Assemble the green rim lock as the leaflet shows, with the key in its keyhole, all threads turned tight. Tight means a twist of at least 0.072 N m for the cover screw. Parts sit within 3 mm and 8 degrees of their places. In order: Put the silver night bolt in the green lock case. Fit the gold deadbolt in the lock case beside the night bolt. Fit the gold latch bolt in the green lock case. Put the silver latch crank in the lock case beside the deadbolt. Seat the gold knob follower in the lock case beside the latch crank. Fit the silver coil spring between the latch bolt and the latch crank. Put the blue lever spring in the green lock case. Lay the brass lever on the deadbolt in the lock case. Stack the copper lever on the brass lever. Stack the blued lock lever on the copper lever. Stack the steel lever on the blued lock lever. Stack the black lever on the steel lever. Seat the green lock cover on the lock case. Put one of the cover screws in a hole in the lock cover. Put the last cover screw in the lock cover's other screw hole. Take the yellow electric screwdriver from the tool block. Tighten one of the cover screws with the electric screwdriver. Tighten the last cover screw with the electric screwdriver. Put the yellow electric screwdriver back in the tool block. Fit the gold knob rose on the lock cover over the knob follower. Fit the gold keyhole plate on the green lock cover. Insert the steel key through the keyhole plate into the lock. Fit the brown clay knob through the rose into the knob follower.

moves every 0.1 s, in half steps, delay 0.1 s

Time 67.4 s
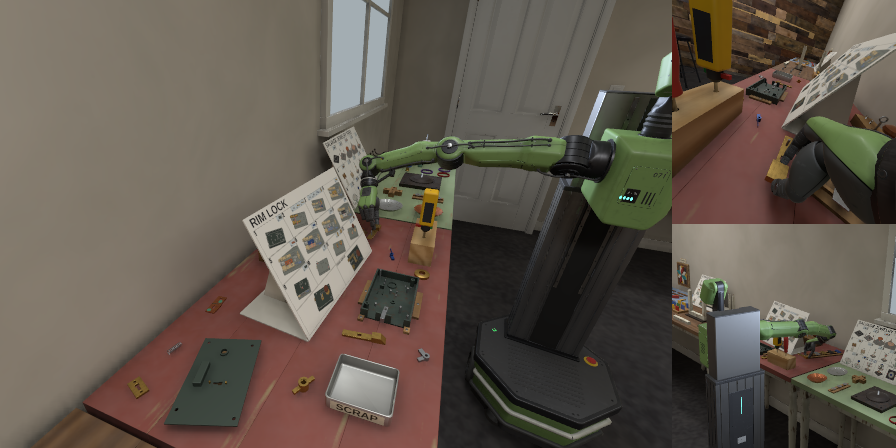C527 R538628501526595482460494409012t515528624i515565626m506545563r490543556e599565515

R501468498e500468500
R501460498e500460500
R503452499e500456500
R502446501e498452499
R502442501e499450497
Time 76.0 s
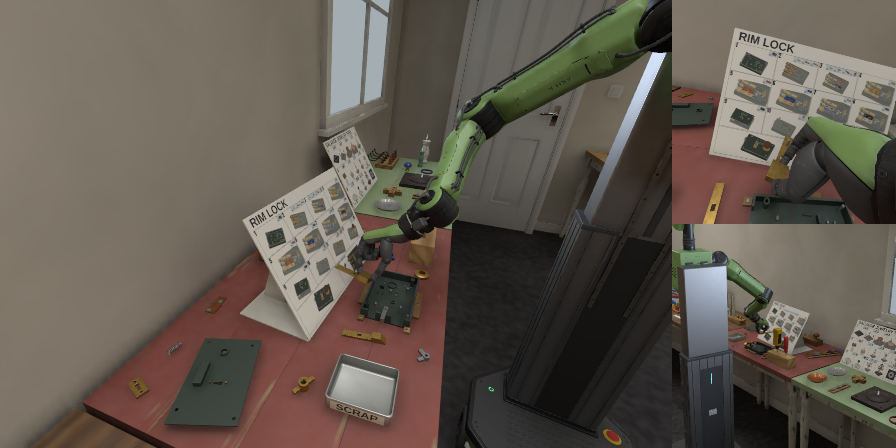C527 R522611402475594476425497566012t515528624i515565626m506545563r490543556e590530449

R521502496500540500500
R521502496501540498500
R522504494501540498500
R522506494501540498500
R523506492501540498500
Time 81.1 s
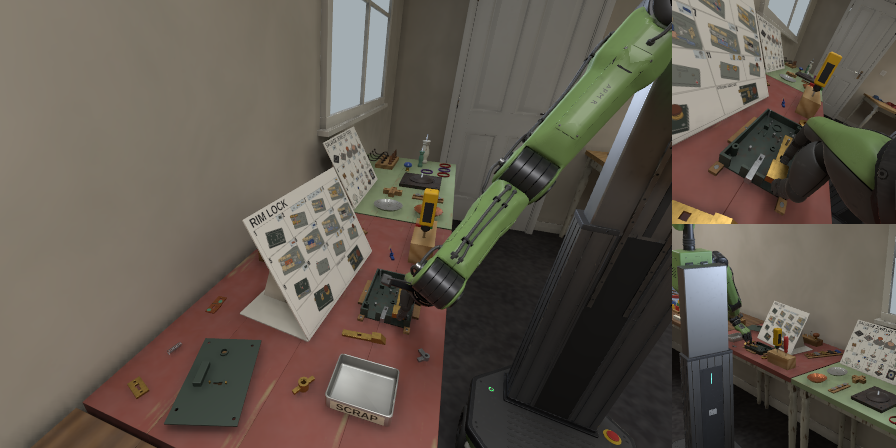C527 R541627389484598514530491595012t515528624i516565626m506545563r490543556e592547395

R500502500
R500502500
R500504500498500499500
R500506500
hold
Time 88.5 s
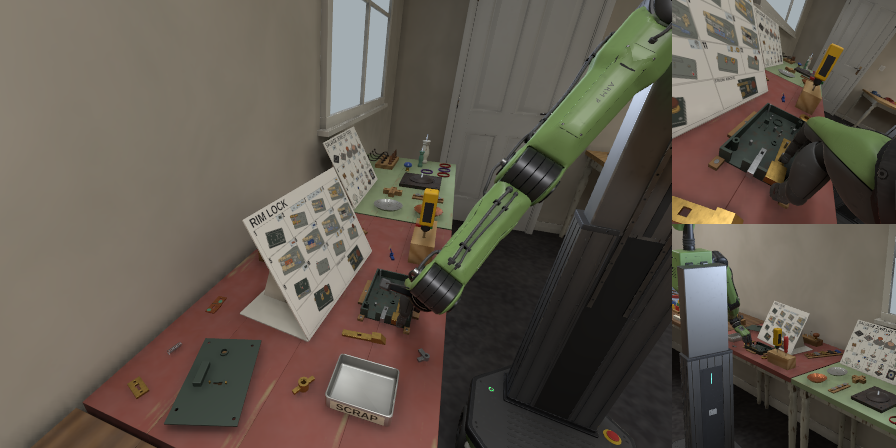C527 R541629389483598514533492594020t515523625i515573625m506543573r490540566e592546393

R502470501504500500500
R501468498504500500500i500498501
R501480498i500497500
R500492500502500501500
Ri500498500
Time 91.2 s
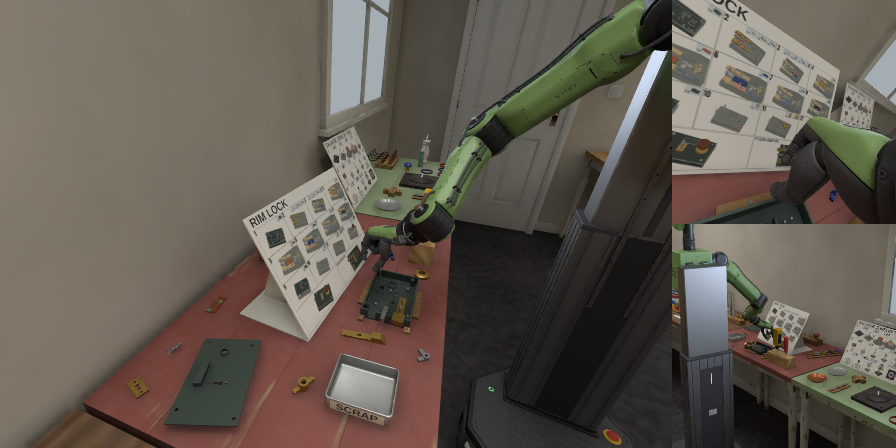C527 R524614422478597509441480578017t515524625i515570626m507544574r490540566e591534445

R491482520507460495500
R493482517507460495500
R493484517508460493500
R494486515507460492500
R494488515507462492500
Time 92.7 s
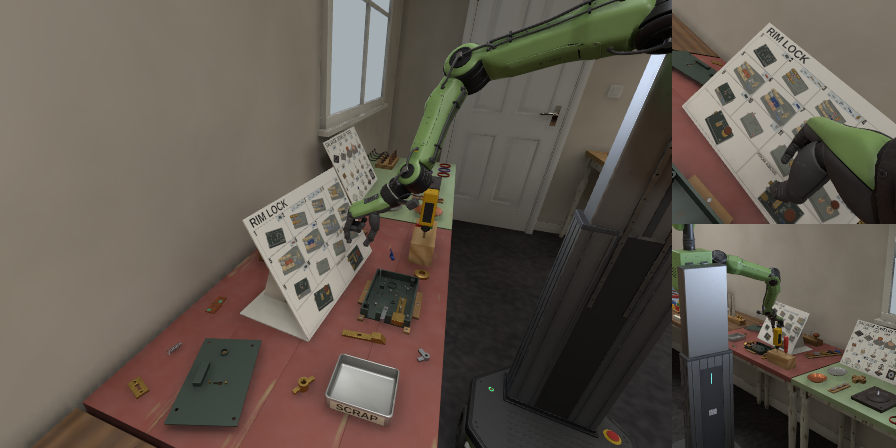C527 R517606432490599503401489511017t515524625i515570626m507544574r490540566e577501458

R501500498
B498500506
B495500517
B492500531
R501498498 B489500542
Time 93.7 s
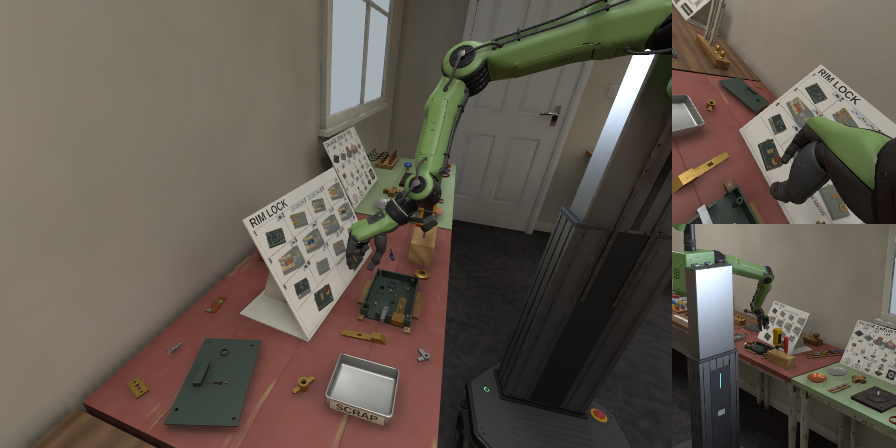C527 R518606395489599500402489484017t515524625i515570626m507544574r490540566e569501437

B479498583
R501500498 B479498582
B479498579
B481498575
B482499569
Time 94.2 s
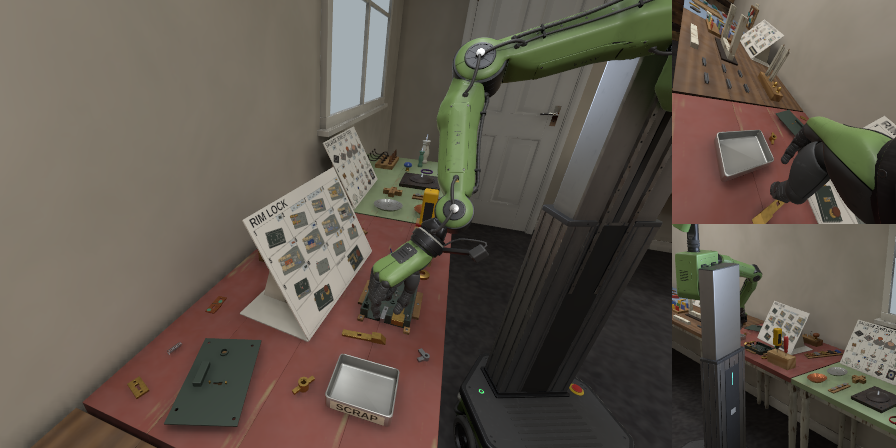C527 R530606358490599497410489457017t515524625i515570626m507544574r490540566e567501413

B484499561
B487499552
R499500502 B490499542
B493499529
B496500516
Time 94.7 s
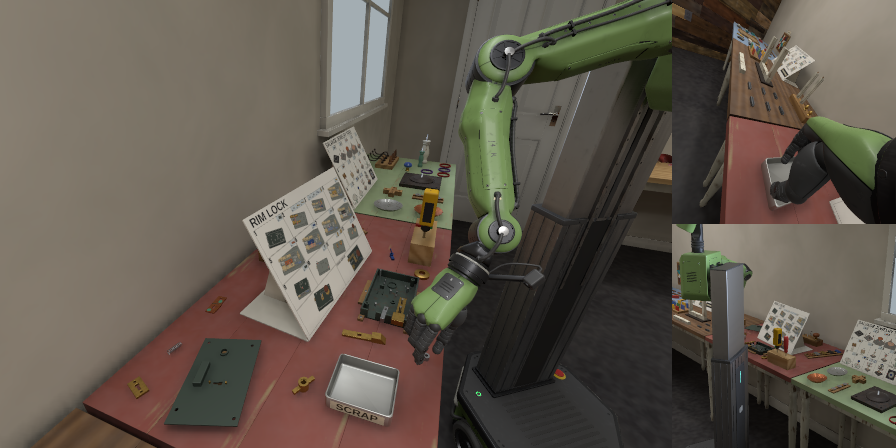C527 R542606338490599495419490442017t515524625i515570626m507544574r490540566e570501399

R497498501500502500500
hold
hold
hold
R500502500
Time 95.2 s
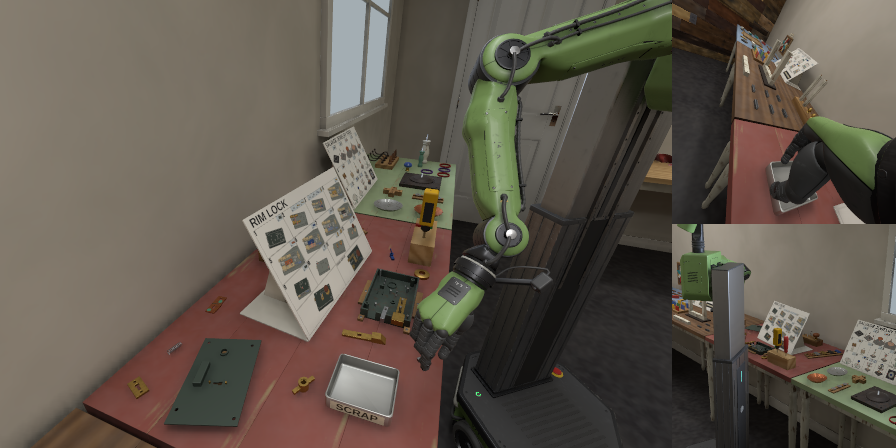C527 R543606337490599495419489442017t515524625i515570626m507544574r490540566e570501398

R500514500e500516500
R502532501e500532500
R500548500e502550504
R500556500e506562510
R500550500e503556506
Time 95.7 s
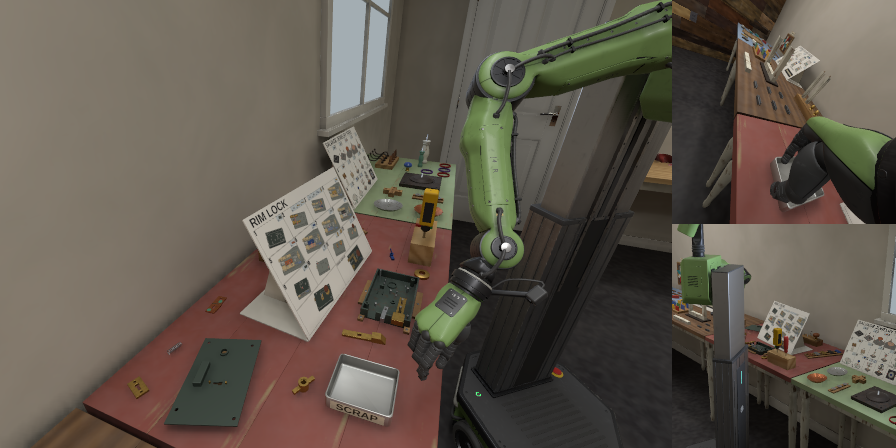C527 R543616338491599495419490442017t515524625i515570626m507544574r490540566e570511399

R500544500e502548501
R501538498e498538496
R501528498e492520486
R500512500
hold
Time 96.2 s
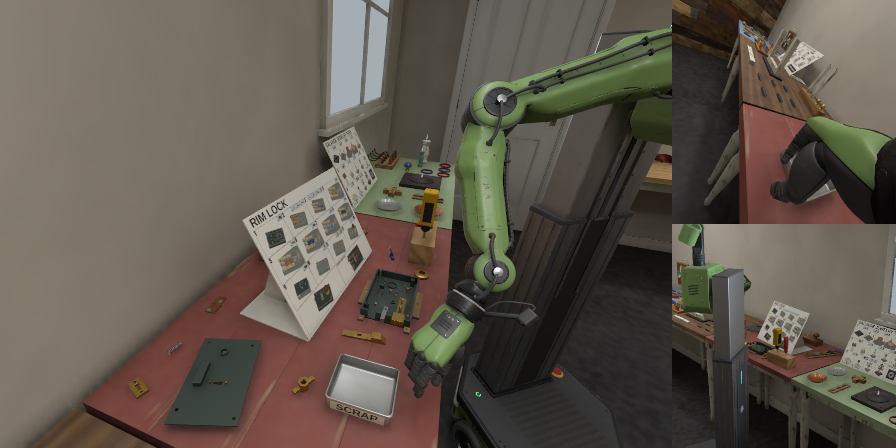C527 R543623337490599495419489442017t515524625i515570626m507544574r490540566e570518397

hold
hold
hold
R489502503502494497500
R475502507505488496500
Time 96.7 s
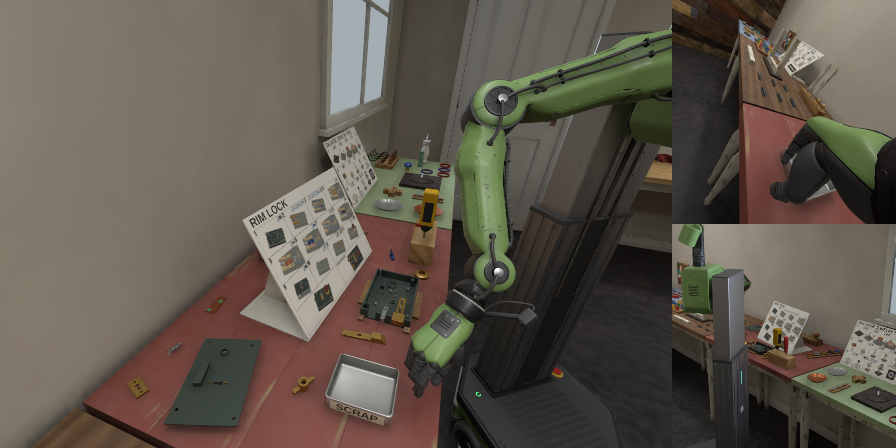C527 R542623338491600495420490441017t515524625i515570626m507544574r490540566e569518398

R463500513508480493500
R456498521510476490500
R450496527512472486500
R450496536512470486500
R450494543510468487500
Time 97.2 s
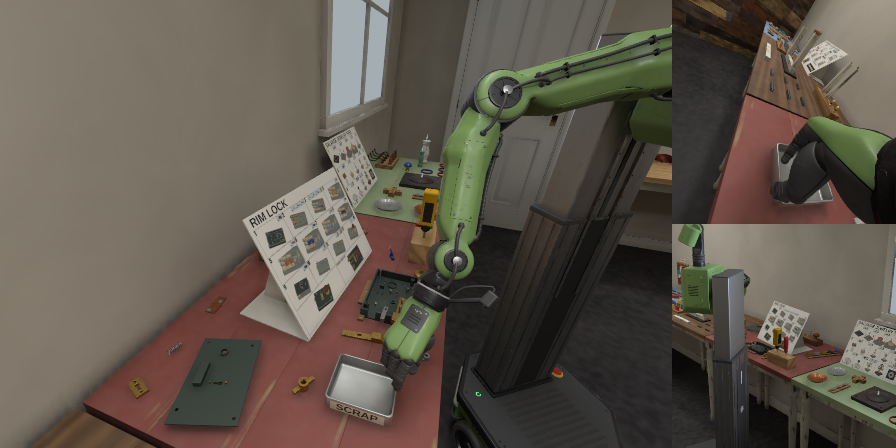C527 R531623344500600504435503424017t515524625i515570626m507544574r490540566e568514396

R455494550507468488500
R460494562504466489500
R468498572502466492500
R480504579498468492500
R492508578494470494500
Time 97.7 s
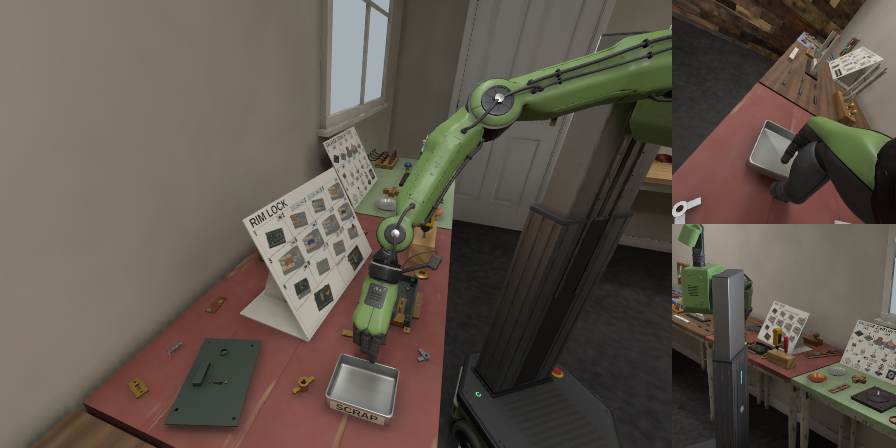C527 R522622360507599508460510409017t515524625i515570626m507544574r490540566e570520402

R502512565493476496500
R507512548494482499500
R507508525
hold
hold
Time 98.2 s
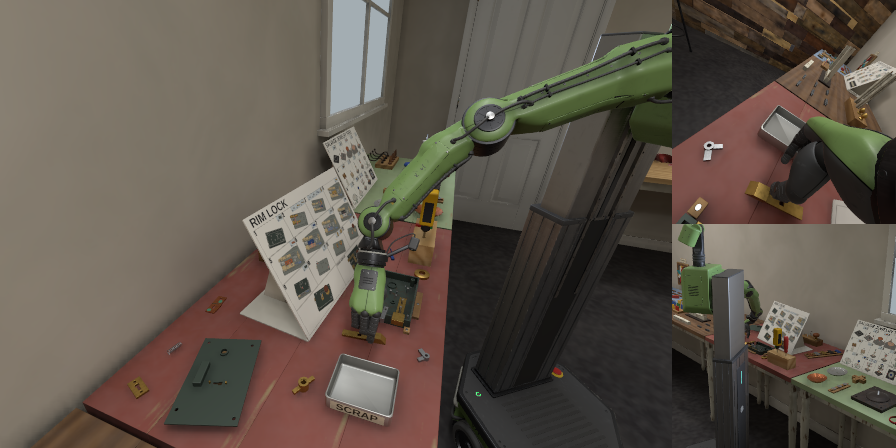C527 R522624370508600505472507404017t515524625i515570626m507544574r490540566e573526407

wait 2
R504500509497496498500
R507506520492492498500
R512520528490490501500
R515534527492490507500
R512536519494494510500
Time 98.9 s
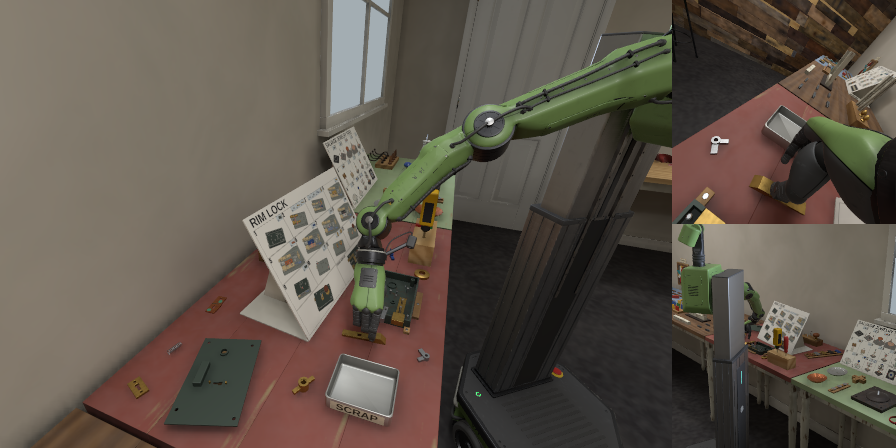C527 R524627374508600501477502403017t515524625i515570626m507544574r490540566e576532409

R507532508499498511500
R502522501502502508500
R501514498501502505500
R500506500501500503500
hold
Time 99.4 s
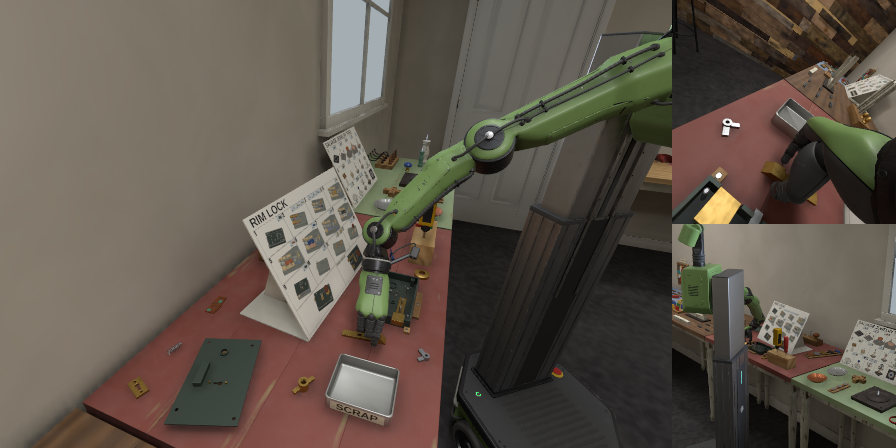C527 R525633376501600500479500402017t515524625i515570626m507544574r490540566e578536409

hold
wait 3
Rt500505500i500494500
Rt500506500
Rt500506500i500493500
Rt500505500i501493500
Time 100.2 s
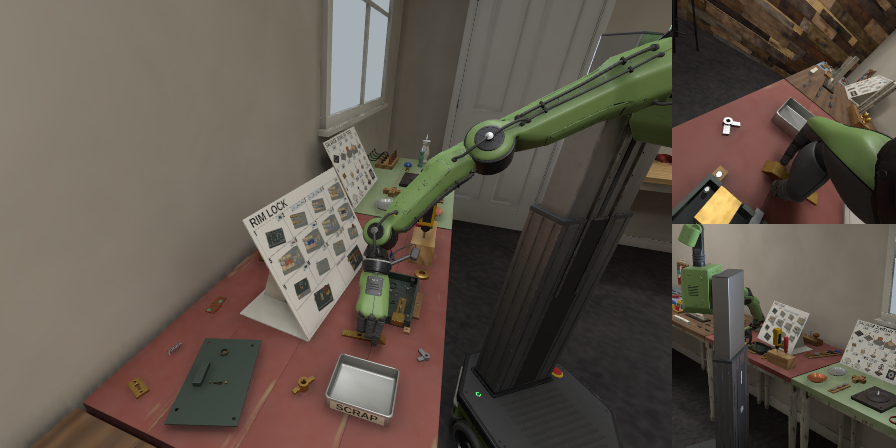C527 R525633376500600500479500402010t515529625i515565626m507544574r490540566e578536409

Rt500505500i501493500
Rt500506499i500498499
Rt500507498i501492498m500500499
Rt501513495i502486495m500500497r500500497
Rt502517494i504480493
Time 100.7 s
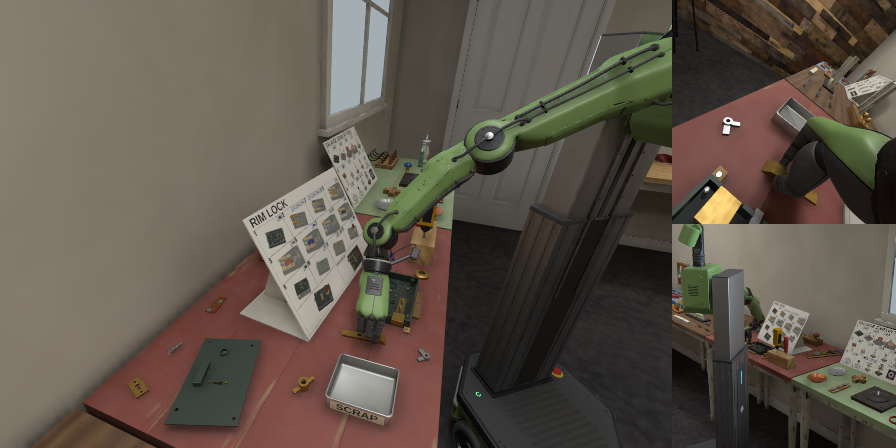C527 R525633376500600500479500402004t515533624i515560626m507544573r490540564e578536409

R500496500501500498500i503481493m500500497r500500497
R500490500502500497500t502518494i503481493m500500497r500500497
R500484500501500494500m500500497r500500497
R501478498502500492500m500500497r500500497
R498474499502500492500
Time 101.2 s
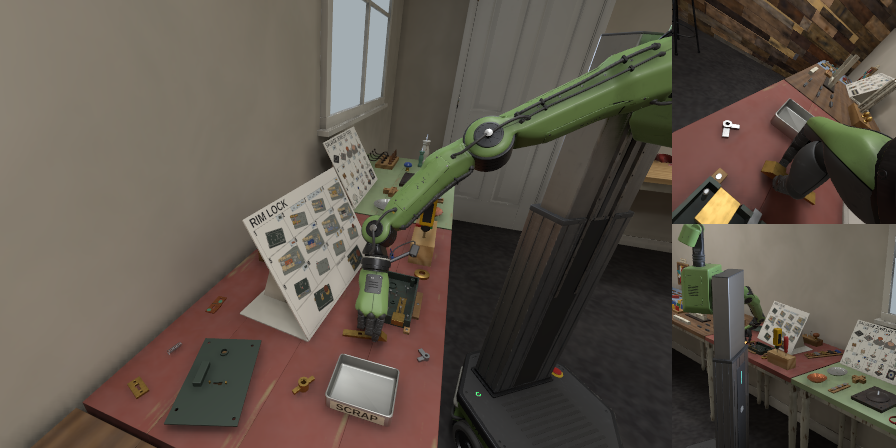C527 R525631376504600501479502402004t515533624i516560626m507544569r490540560e577534410

R498472499502498492500m500500497r500501497
R500482500501500494500
Rm500500497r500501498
hold
Rm500501498r500501499
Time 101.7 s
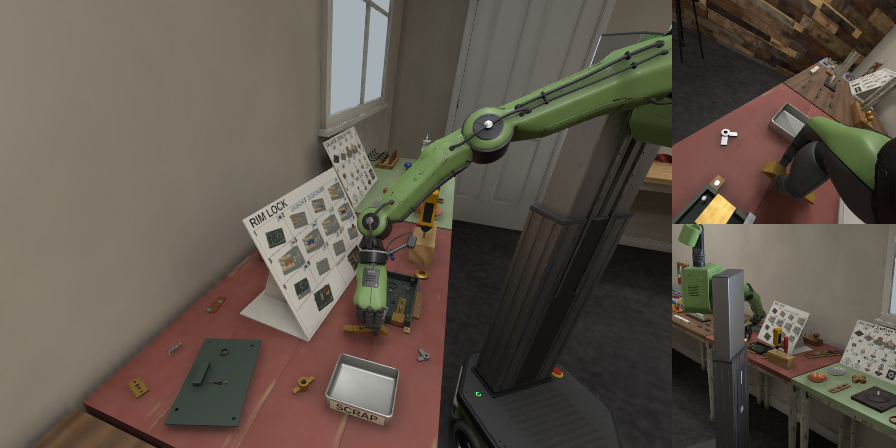C527 R525627376508600502479504402004t515533624i516560626m507544565r490541557e575531409

hold
hold
R501498498501502498500
R499498495504508498500
R497498489505514499500
R495500485506522497500
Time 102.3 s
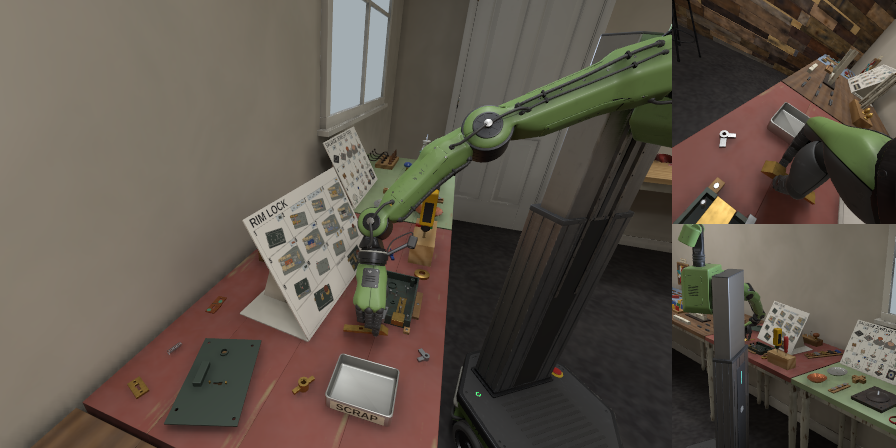C527 R524627375510599504474506404005t515533624i516560626m507545564r490542556e574529409

R494500483508528498500
R496502484508534498500
R497504485508536498500
R498502487507538500500
R499502490504538500500
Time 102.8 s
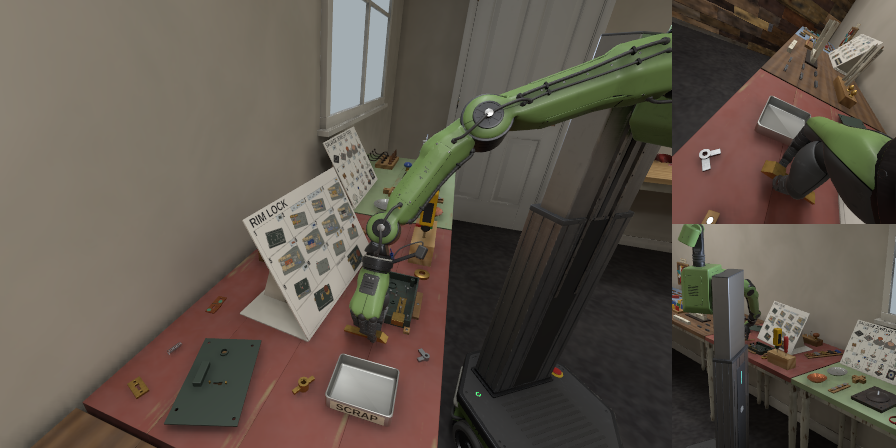C527 R524628371514599507445514418005t515533624i516560626m507545564r490542556e572523408

R501502491503536502500
R501502494501536503500
R502502497501536503500
R503500499500538504500
R503498499499538506500
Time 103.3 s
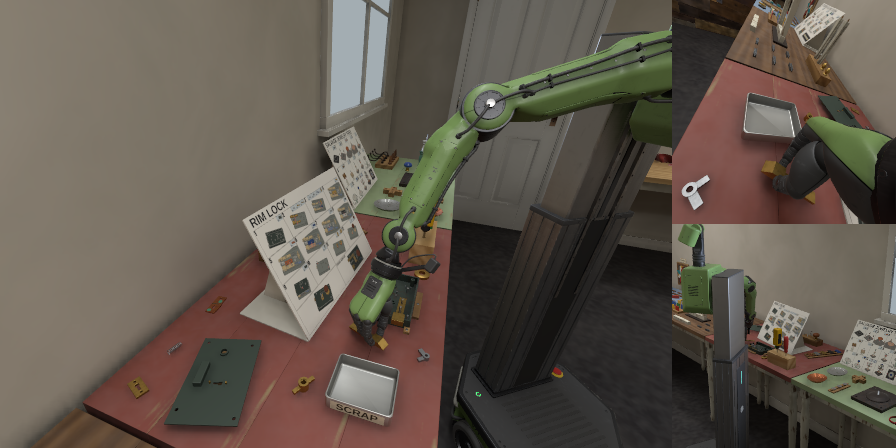C527 R524629370514599504423513438005t515533624i516560626m507545564r490542556e570518407

R502498501496534507500
R503496502496532507500
R502496504497526505500t504518494m500500499r500501499
R502496504496518502500
R502498501499510502500
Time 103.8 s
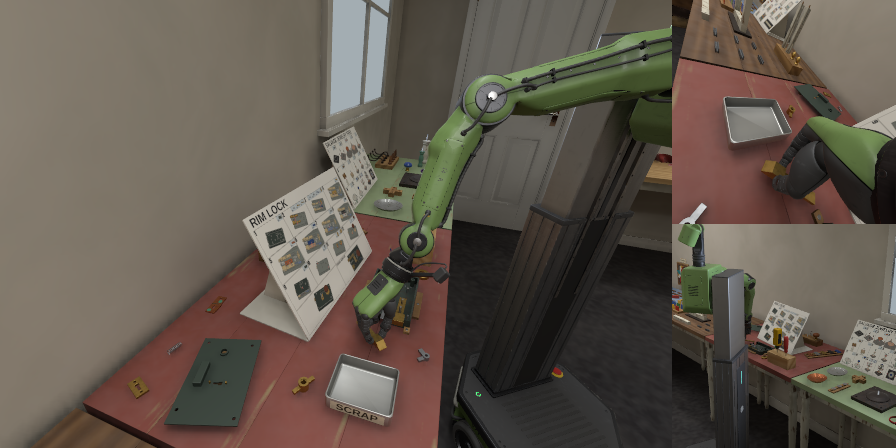C527 R524628370509600497409508459005t516533624i516560626m507545563r490543556e569516406

hold
R500498500
hold
R502498501
R502490501500500500500t501518494e500492500
R500476500e500478500
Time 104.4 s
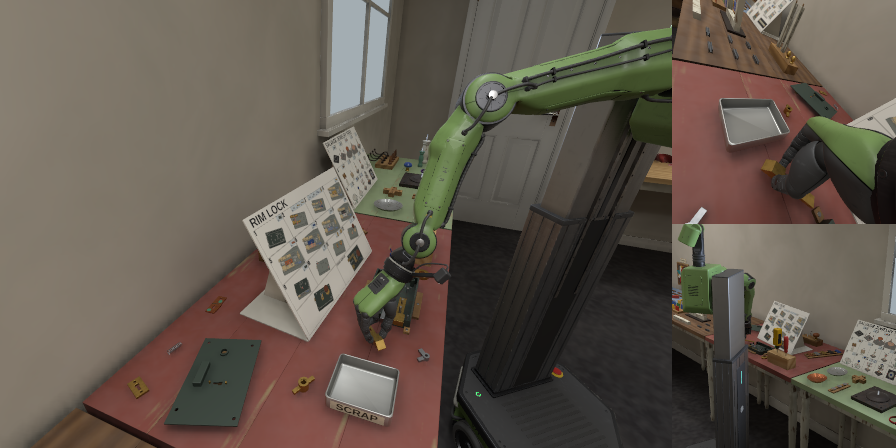C527 R524628370509600497408507460005t517533624i516560626m507545563r490543555e569515406

R500460500e499460497
R502446501e496444491
R502440501e495436488
R502444501e496442491
R502450501e499450497
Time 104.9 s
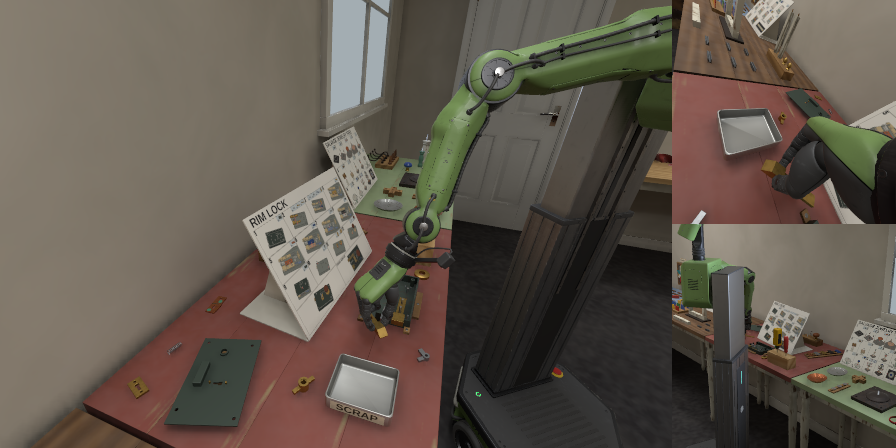C527 R524616370509600498408508461005t516533624i516560626m507545563r490543555e568502405

R502452501e500452500
R502448501e499450497
R501452503e500454500
R502464501e505470512
R502482501e505488512
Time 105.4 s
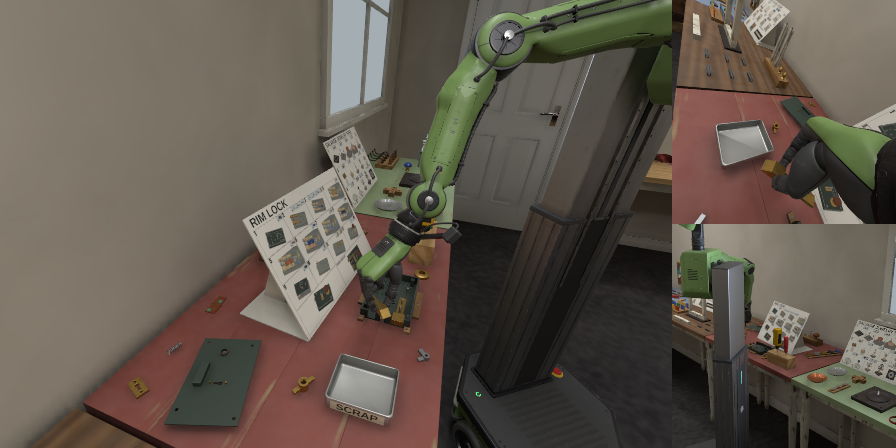C527 R524603370509600498408507461005t516533624i516560626m507545563r490543555e569491406

hold
hold
hold
hold
hold
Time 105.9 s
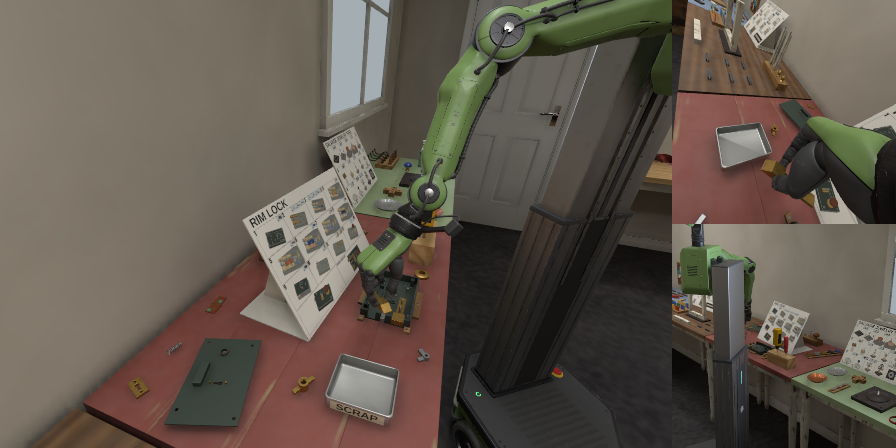C527 R524603370509600497408507460005t516533624i516560626m507545563r490543555e569490406

B504500494
B513500483
B525499467
R499498497 B536498452
R501498498 B545498439
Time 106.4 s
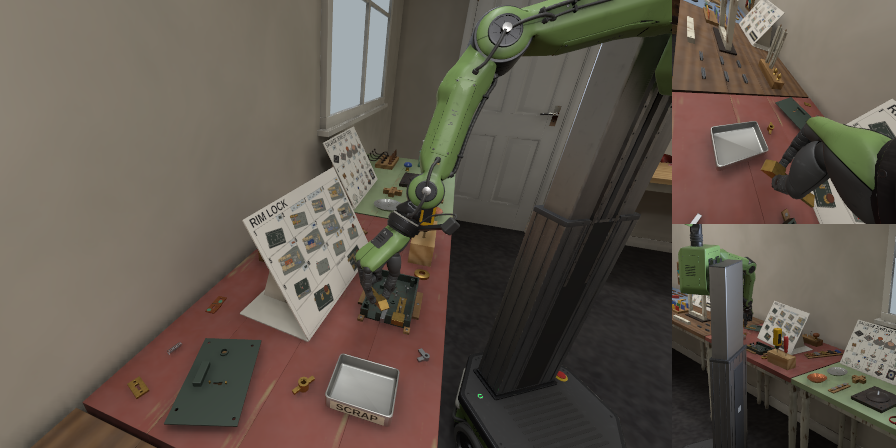C527 R522603374509600496406507466005t516533624i516560626m507545563r490543555e570490407

R500500500 B552497432
B557496424
R499500502 B559496421
B559496424
B556496427
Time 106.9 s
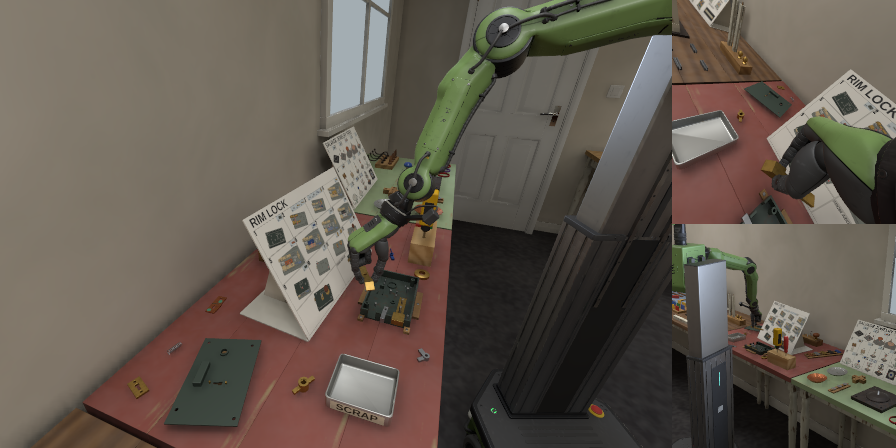C527 R518603392507600494400507494005t516533624i516560626m507545563r490543555e573490410

B551497433
B543497444
Rt500518494 B534498457
R501498503 B523499471
R501498498 B511499488
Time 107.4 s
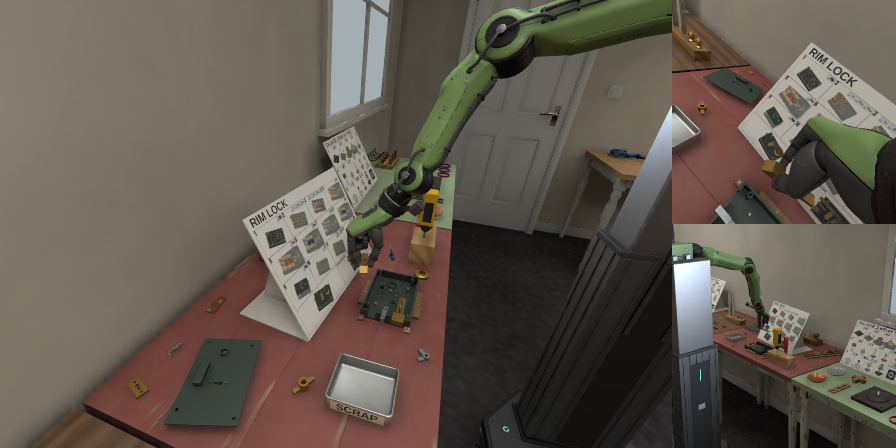C527 R518603403506600493401507512005t515533624i516560626m507545563r490543555e576490412

hold
hold
hold
hold
hold
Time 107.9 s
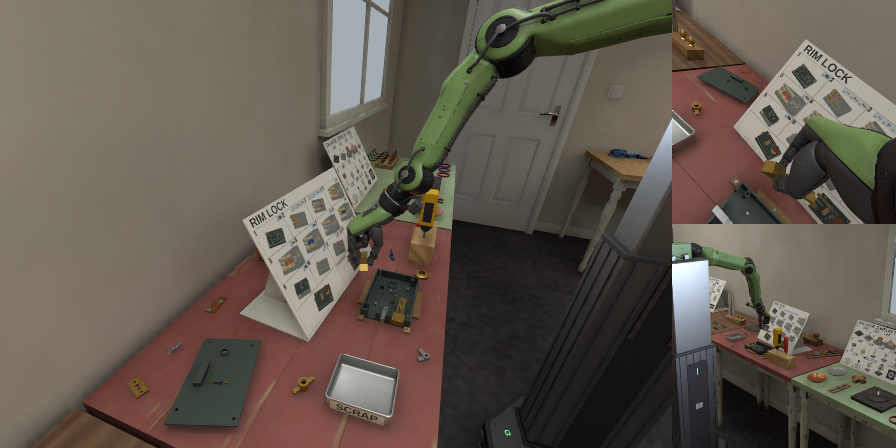C527 R518603403506600493401507513005t515533624i516560626m507545563r490543555e575490412

R505512496498504503500 B500500500
R511528493498510508500
R522550482498518512500
R529564470497524514500
R535570463499530511500t503518494
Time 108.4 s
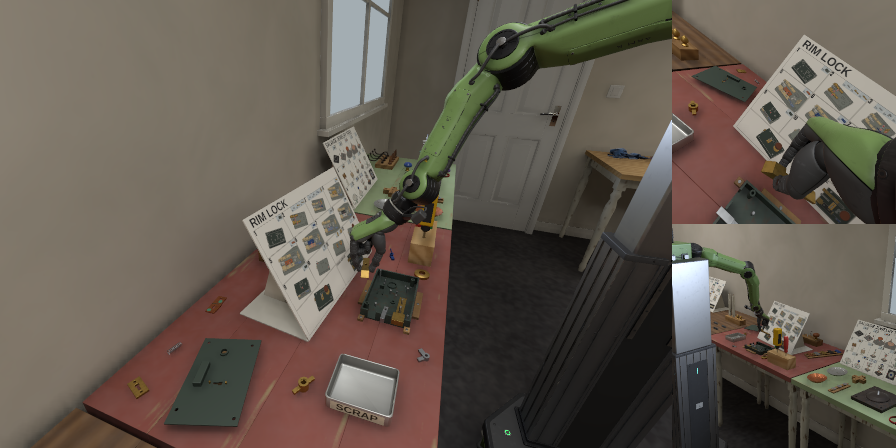C527 R521610401499600491402501521005t515533624i516560626m507545563r490543555e583502414

R533566463500528507500
R521556475501518503500
R509544489
R501528498501502498500
R500516500
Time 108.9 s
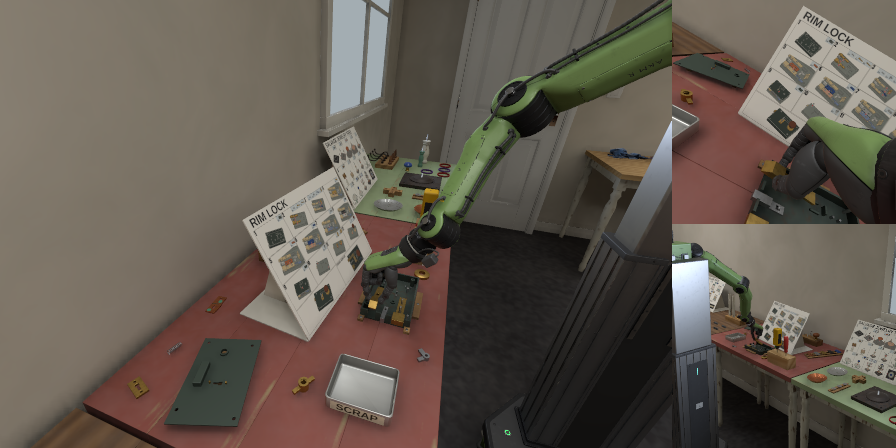C527 R526625395494599491407498537005t515533624i516560626m507545563r490543555e591519409

hold
hold
hold
hold
hold
R499500502
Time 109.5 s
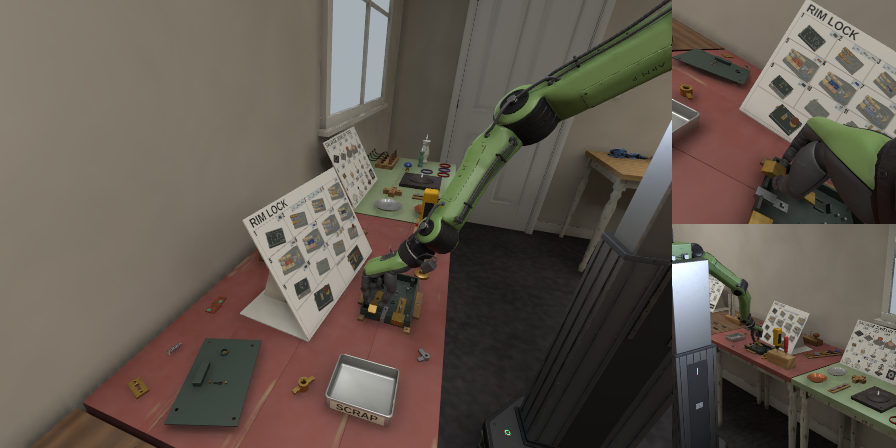C527 R526626395494599492407498537005t515533624i516560626m507545563r490543555e592520408

R497502501500498500500
R497502501500496500500
R499502502
R499502502
R499502502
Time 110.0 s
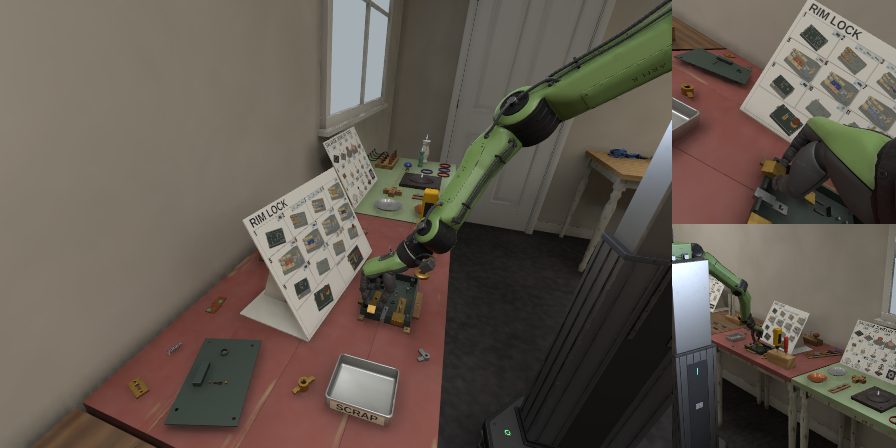C527 R525627395495599491406498535005t515533624i516560626m507545563r490543555e592521408

hold
R503500499500500500500
R504500498
hold
R503502499
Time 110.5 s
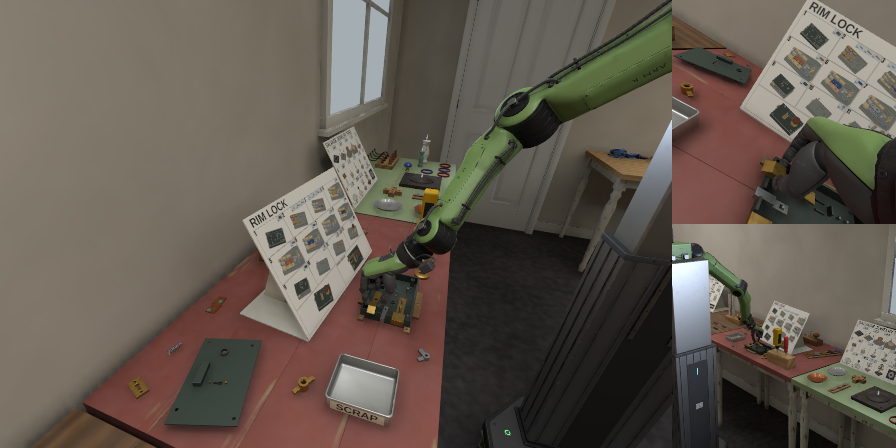C527 R525627395495600491406498535005t515533624i516560626m507545563r490543555e592521407

hold
R500500500
R497500501
hold
R502502501
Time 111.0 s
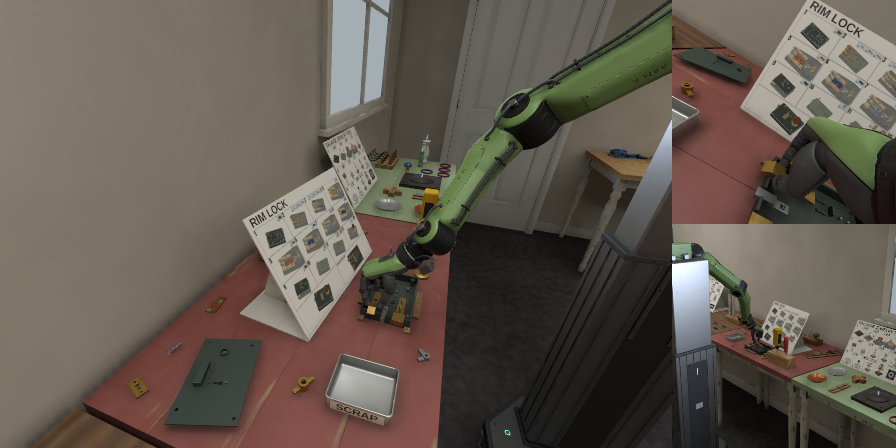C527 R525628395495599491406498535005t515533624i516560626m507545563r490543555e592522407

hold
R500504500
R500504500500500500500
R501506498
hold
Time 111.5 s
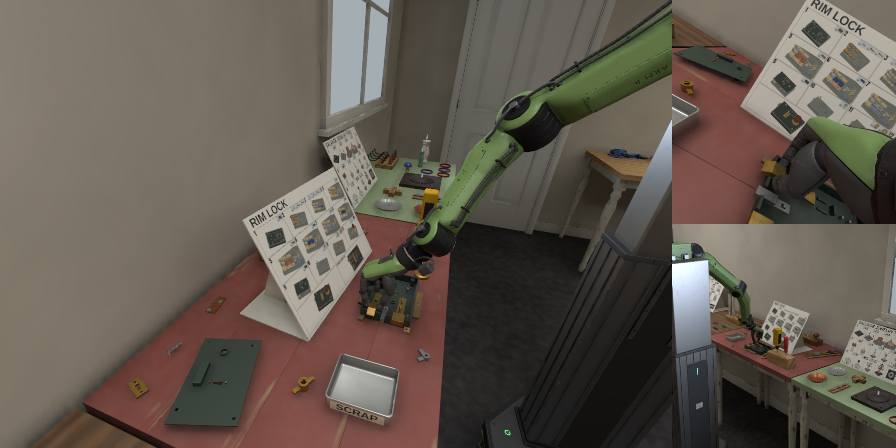C527 R525629395495600491406498535005t515533624i516560626m507545563r490543555e592523406

hold
hold
hold
R502494501
R502488501
R502484501
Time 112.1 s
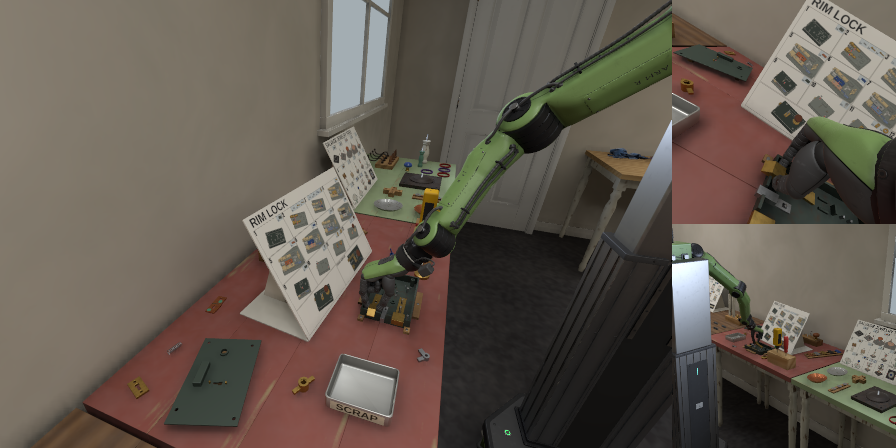C527 R525629395495600492406498535005t515533624i516560626m507545563r490543555e592522407

R501484498
hold
R500496500500500500500
hold
hold
